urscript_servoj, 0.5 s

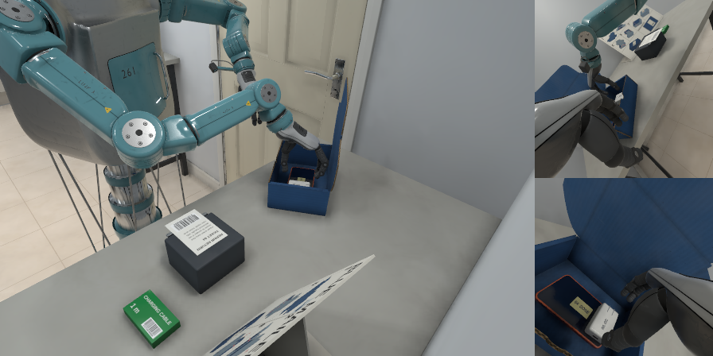R joints 58 10 -58 78 20 -77 49, 587 -33 89, 1 0 -100, 100 8 1, 68, tips 15 5 124, 21 88 125, 4 88 125. L joints 73 63 -90 134 44 -46 32, 393 148 126, 14 -3 -99, -63 77 -11, 52, tips 15 -14 124, 21 -80 126, 4 -81 125. Torso joints 362. Base. Camera 678 -734 555, -20 79 -58, 96 27 3
servoj([1.0148, 0.1664, -1.0168, 1.3651, 0.3564, -1.3430, 0.8601]) # right
rq_move(75) # right
set_thumb([0.015, 0.005, 0.124]) # right
set_index([0.021, 0.088, 0.125]) # right
set_middle([0.004, 0.088, 0.125]) # right
servoj([1.2800, 1.1025, -1.5662, 2.3362, 0.7662, -0.8032, 0.5522]) # left
rq_move(118) # left
set_thumb([0.015, -0.014, 0.124]) # left
set_index([0.021, -0.080, 0.126]) # left
set_middle([0.004, -0.081, 0.125]) # left
set_torso([0.362])
set_base([0.000, 0.000, 0.0000])

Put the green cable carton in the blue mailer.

servoj([1.0563, 0.1710, -1.0182, 1.3880, 0.3955, -1.3934, 0.8601]) # right
servoj([1.2814, 1.1028, -1.5656, 2.3373, 0.7678, -0.8046, 0.5521]) # left
set_base([0.000, 0.000, -0.0001])
